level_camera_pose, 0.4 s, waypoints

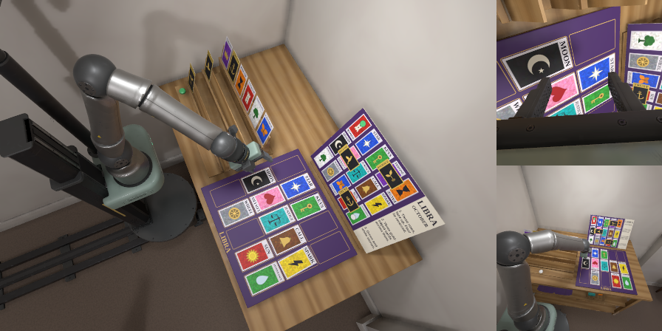R 41 923 388, 53 85 7, 81 -52 28, 72. Camera 1860, 0 92 38, 100 0 0
R510731347553585507581448528072

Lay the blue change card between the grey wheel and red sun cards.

R510725354557581510558451565072
